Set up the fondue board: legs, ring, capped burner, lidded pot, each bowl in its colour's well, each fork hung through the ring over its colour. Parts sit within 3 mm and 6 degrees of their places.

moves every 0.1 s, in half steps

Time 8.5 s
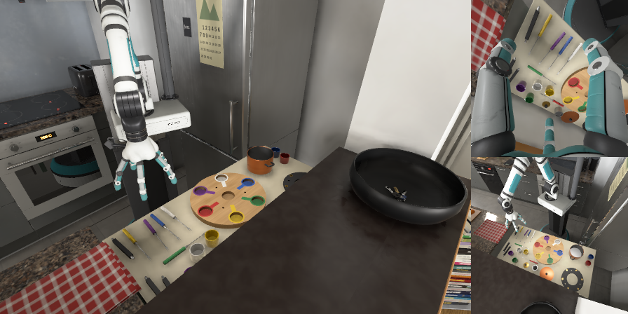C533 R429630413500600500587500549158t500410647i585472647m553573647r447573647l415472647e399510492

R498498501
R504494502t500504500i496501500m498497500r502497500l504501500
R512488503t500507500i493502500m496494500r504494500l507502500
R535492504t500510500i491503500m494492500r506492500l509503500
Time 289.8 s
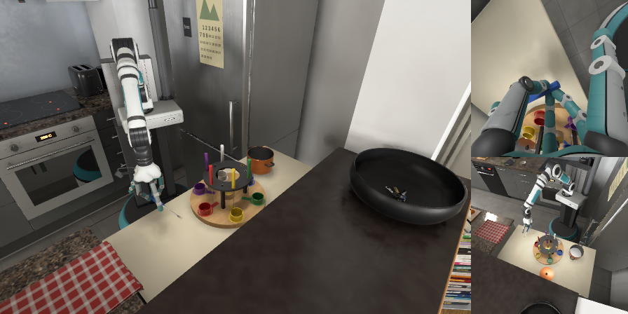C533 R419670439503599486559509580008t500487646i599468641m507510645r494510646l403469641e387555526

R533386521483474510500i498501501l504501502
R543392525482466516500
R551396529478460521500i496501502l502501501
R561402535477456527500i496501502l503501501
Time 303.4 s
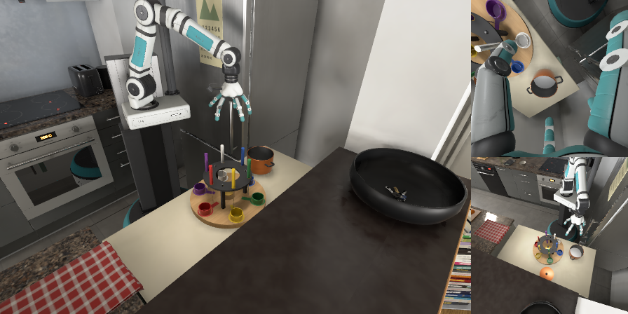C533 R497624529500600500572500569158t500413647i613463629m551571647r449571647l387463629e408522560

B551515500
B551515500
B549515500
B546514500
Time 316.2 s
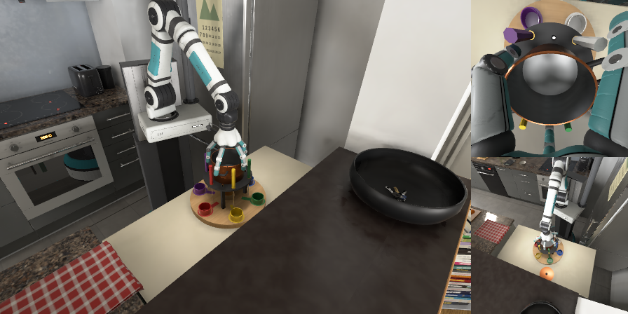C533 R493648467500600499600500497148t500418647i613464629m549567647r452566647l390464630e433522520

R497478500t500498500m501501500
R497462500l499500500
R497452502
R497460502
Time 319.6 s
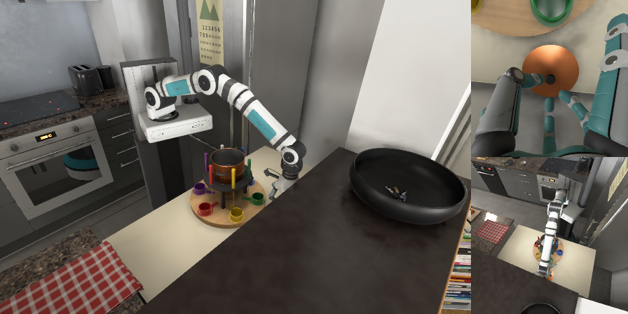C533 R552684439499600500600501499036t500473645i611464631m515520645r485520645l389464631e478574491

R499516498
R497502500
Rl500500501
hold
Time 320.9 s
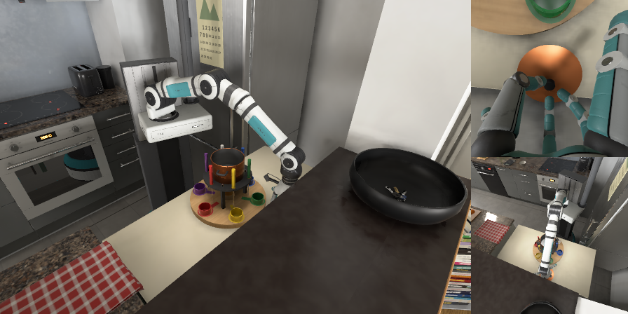C533 R552691439500600500600500499026t500479647i613463629m513517647r487517647l389464631e480577491

R497522500t500506497i499500500m496495497r504495497l499499499
R497512500t500501499i500500499m499499499r501499499l498499498
Rt500509495i499500501m495493496r504493496l500500499
Rt500517492i499501501m491487493r508487493l503501503
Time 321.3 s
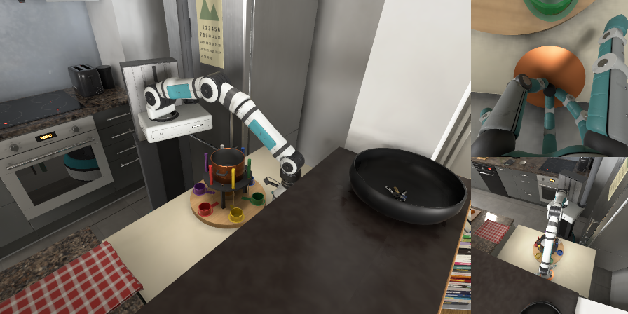C533 R552694439500600500600500499018t500483646i609464632m510514647r490514646l388464630e480580490

Rt500524485i496501503m487482487r513482487l506502505
Ri494502505m487482486l506502505
R497484502i494502505l506502505
R497462502i494502505r512482487l506502505
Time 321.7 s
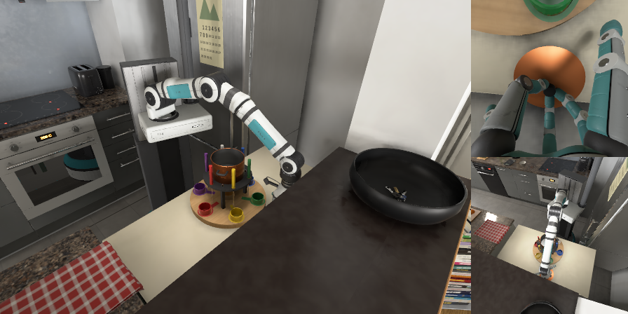C533 R552693439500600500600500499015t500485646i605466636m509513646r491513646l395466636e480579490

R494436502i495502504l505502504
R491416504
R486396508
R479386513
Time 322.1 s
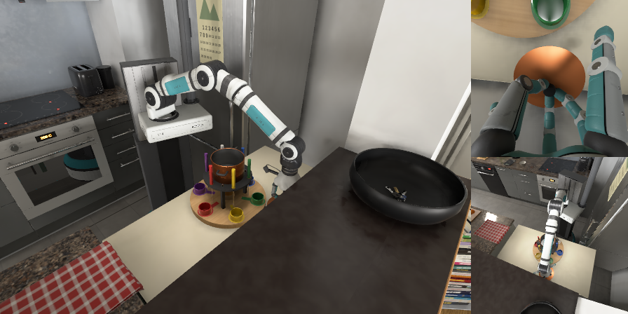C533 R551676440500600499600500499015t500485646i600468640m509513646r491513646l400468640e476567493

R471384519
R464386522
R457388526
R450390530
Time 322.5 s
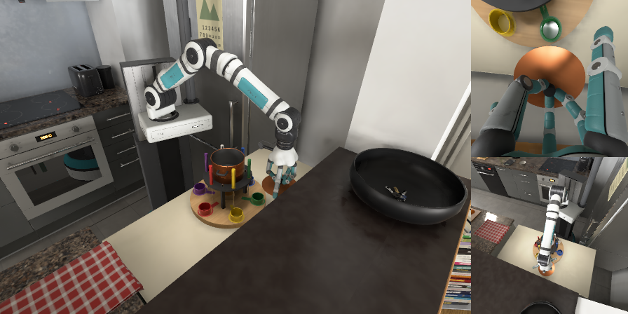C533 R544651445501600499600499499015t500485646i600468640m509513646r491513646l400468640e466549500

R443394534501502502500
R440398537m489481487
R434404539
R428408541
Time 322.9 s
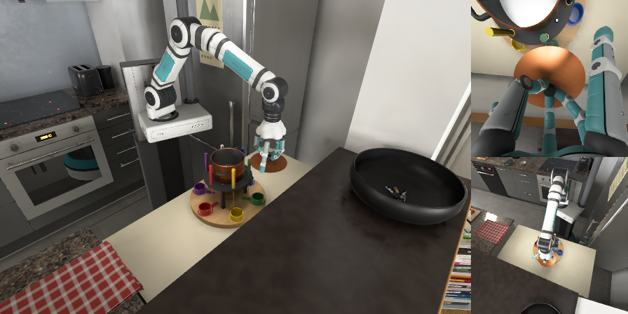C533 R531629453500600499600500498015t500484646i600468640m509513646r491513646l400468640e452533509

R423414544
R420418547
R413426547
R410434546
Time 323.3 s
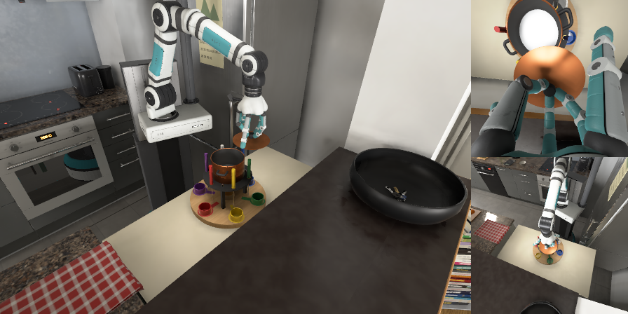C533 R514612463500600499600500498015t500484646i600468640m509513646r491513646l400468640e434522522

R408448543
R411466538501502502500
R428498523
R449532508
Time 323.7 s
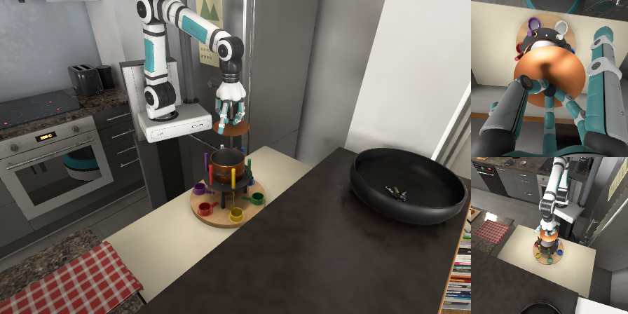C533 R495605471500600499600500497015t500484646i600468640m509513646r491513646l400468640e419517533

R472568493
R491592484
R500594483500502500500
R502584489
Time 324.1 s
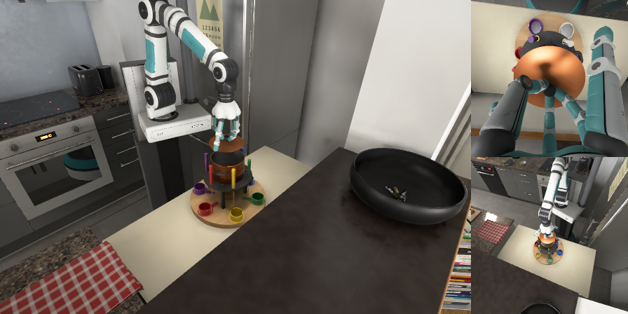C533 R492624468500600500600500497015t500484646i600468640m509513646r491513646l400468640e423518529

R501562494
R499542498
R497518500
R496502501
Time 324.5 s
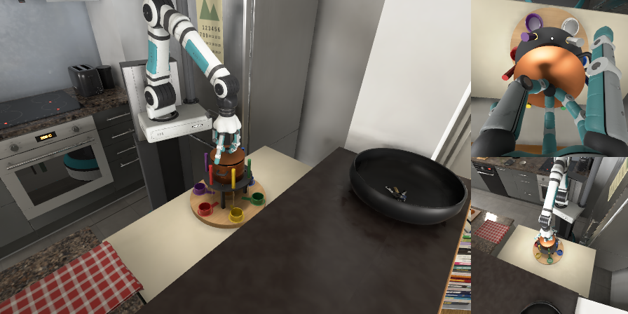C533 R493635467500600500600500497015t500484646i600468640m509513646r491513646l400468640e427519525

hold
hold
hold
R499500498
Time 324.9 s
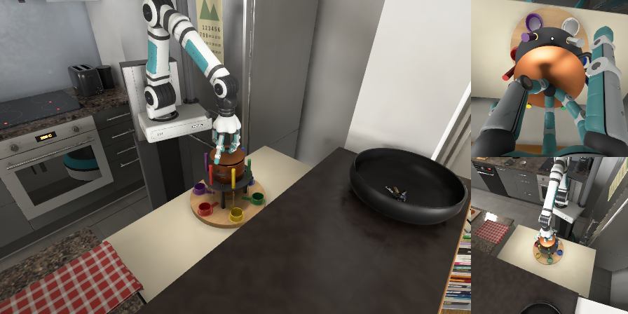C533 R493635467500600500600500497015t500484646i600468640m509513646r491513646l400468640e427519525

R499506498500500497500t500523484m489481486r511482487
R497510500
R497512500
R497508500
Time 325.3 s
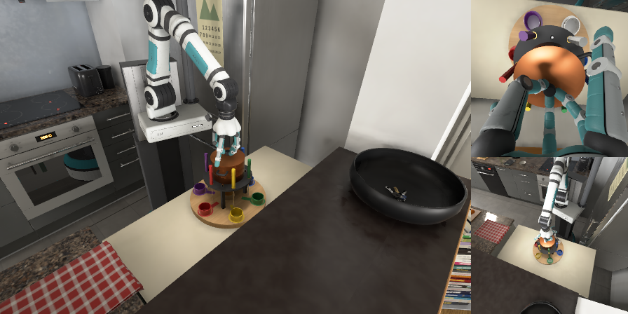C533 R493637467501600500600499497015t500485646i600468640m509513646r491513646l400468640e428520524

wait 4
Rt500512493m494490494r506490494
R497498502t500501500m500499500r500499500
Rt500499500m500501500r500501500
Rm500501500r500501500
Rt500500499m500500499r500500499
Rt500500499m501500499r499501499
Rt500496499i501500499m503504499r497504499l499500499
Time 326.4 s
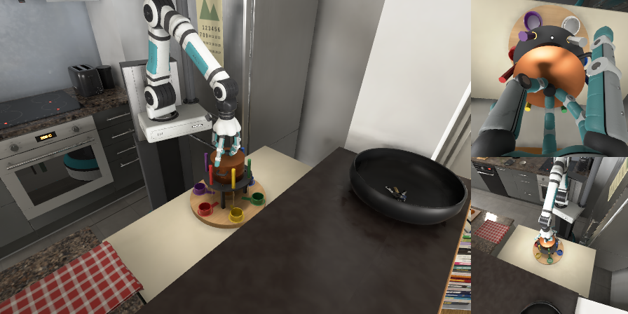C533 R493637467501600500600499497020t500482646i600468640m510515646r489515646l400468640e428520524

R497496500t500490500i506498495m506508500r494508500l494498495
R497486500t500487500i505498496m507510500r493509500l491497493
R494470499t500488501i512496490m507510501r493509501l491497493
R483450500t500489501m507509501r493509501
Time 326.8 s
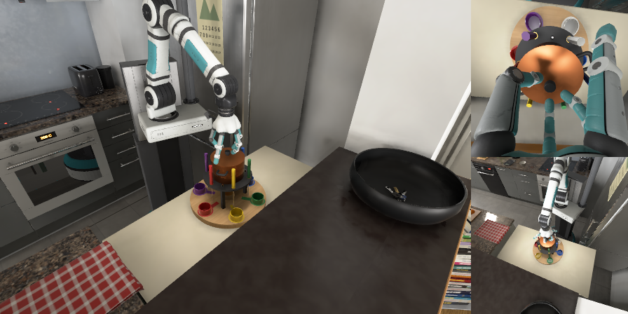C533 R492633467501600500600499497046t500468646i604466637m518525647r482525646l394466635e427519525

R467436499t500490500i508497493m507509500r493509500l493497493
R438432496t500489500m507509500r493509500
R411438494t500489500m507510500r493510500l495498496
R392452492t500489500m507510500r493510500
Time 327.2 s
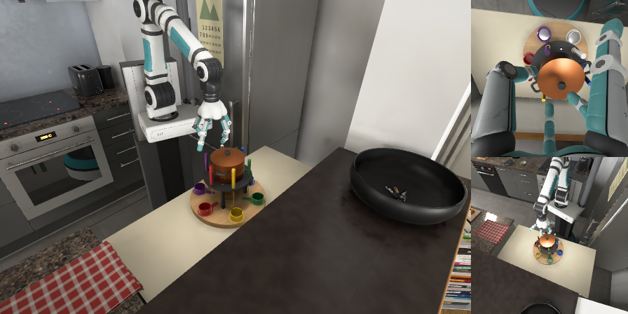C533 R477619466502600500600498497073t500454647i607465635m526536647r474536647l388463630e416517535

R390466492t500489500m507510500r493510500
R398486493t500489500m507509500r493510500
R416506495t500489500m507509500r493510500
R446518495t500489500m507509500r493509500
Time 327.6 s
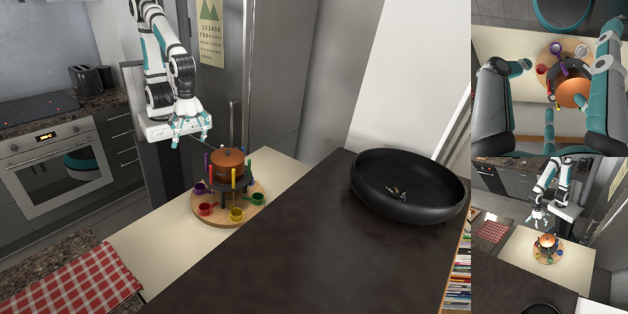C533 R457617465502600500600498497101t500440647i607465635m534547647r466547647l387463629e408517545

R473522497t500489500m507510500r493509500
R489514498t500489500m507510500r493509500
R497504500t500489500m507510500r493510500
Rt500489500m507509500r493510500
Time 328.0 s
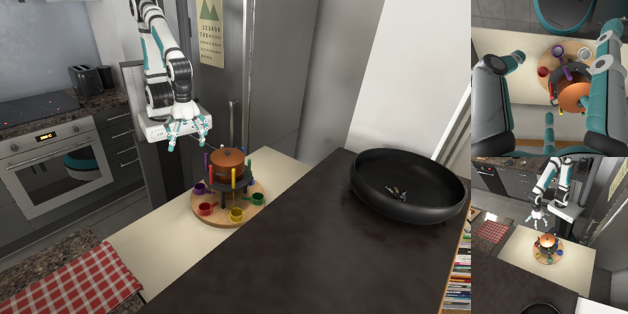C533 R456620464501600500600499497130t500426647i607465635m543559647r457559647l387463629e408517545

Rt500489500m507509500r493510500
R497500500t500489500m507509500r493509500
Rt500488499m506509499r494509499
Rt500494500m504507499r496506499
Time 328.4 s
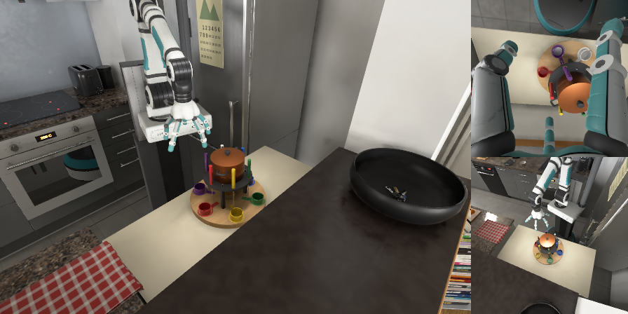C533 R455620464501600500600499497158t500411646i607465635m551570647r449571647l387463629e408517545

Rt500496500
Rt500499500
hold
hold
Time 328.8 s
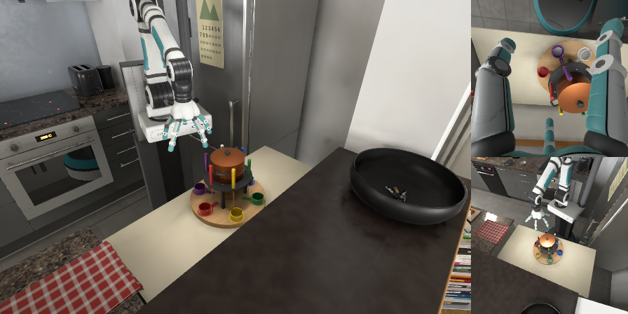C533 R455620464501600500600499497158t500410646i607465635m553573646r448572646l387463629e408517545

hold
hold
hold
hold
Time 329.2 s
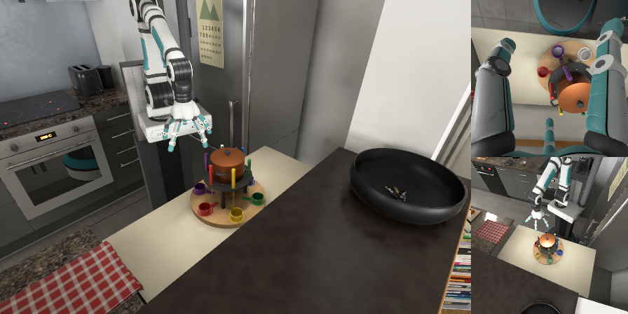C533 R455620464501600500600499497158t500410646i607465635m553573646r448572646l387463629e408517545

done
